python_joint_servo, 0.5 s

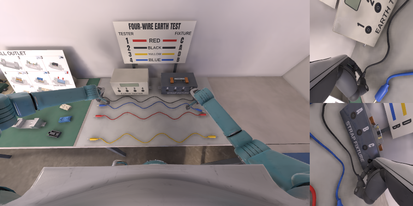R joints 24 24 -29 93 -3 -69 15, 535 -286 16, 6 -41 -91, 99 14 0, 1, tips 18 34 106, 19 57 108, 7 44 64. L joints 73 47 -103 83 24 -53 62, 560 372 15, 1 41 -91, -100 4 0, 1, tips 18 -34 106, 19 -58 108, 7 -43 65. Torso joints 346. Base. Head -1 56. Camera 126 -1 588, 56 -1 -83, -1 -100 0
right.servo_j([0.420, 0.424, -0.501, 1.628, -0.056, -1.213, 0.268])
right.gripper.move(0.001)
right.move_thumb(0.018, 0.034, 0.106)
right.move_index(0.019, 0.057, 0.108)
right.move_middle(0.007, 0.044, 0.064)
left.servo_j([1.268, 0.827, -1.804, 1.448, 0.422, -0.924, 1.075])
left.gripper.move(0.001)
left.move_thumb(0.018, -0.034, 0.106)
left.move_index(0.019, -0.058, 0.108)
left.move_middle(0.007, -0.043, 0.065)
torso.move(0.346)
base.move(0.000, 0.000, 0.000)
head.move(-0.011, 0.976)

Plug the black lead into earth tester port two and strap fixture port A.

right.servo_j([0.472, 0.520, -0.545, 1.758, 0.189, -1.215, 0.016])
right.gripper.move(0.000)
right.move_thumb(0.018, 0.038, 0.104)
right.move_index(0.019, 0.052, 0.106)
right.move_middle(0.007, 0.045, 0.062)
left.servo_j([1.371, 0.940, -1.839, 1.637, 0.489, -0.806, 0.793])
left.gripper.move(0.000)
left.move_thumb(0.018, -0.039, 0.104)
left.move_index(0.019, -0.053, 0.106)
left.move_middle(0.007, -0.045, 0.063)
head.move(-0.014, 0.976)
